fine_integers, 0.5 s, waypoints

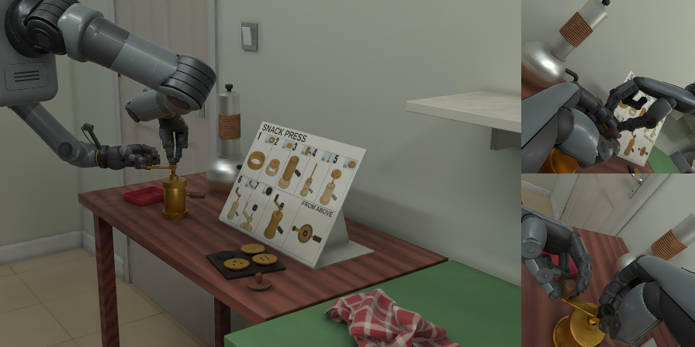R 478 -80 167, 0 0 -100, 84 54 0, 12, tips 11 32 122, 25 60 123, 6 62 124, -14 43 56. L 439 -27 162, -16 -99 -4, -99 16 0, 12, tips 17 -35 123, 25 -64 125, 6 -64 124, -13 -41 58. Base. Camera -668 -1480 616, 70 66 -27, 68 -73 0
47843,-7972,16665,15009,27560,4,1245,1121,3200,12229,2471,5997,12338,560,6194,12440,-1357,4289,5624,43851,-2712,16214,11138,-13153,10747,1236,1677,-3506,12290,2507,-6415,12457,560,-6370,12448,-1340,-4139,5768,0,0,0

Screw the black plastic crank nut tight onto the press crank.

47934,-7646,16534,20830,23465,15,0,2141,6911,10417,2386,4361,11655,560,4014,11245,-1346,4293,5616,43832,-2657,16195,11159,-13154,10721,0,2001,-5752,11402,2408,-5126,12055,560,-5079,11952,-1345,-4283,5638,3,-1,2
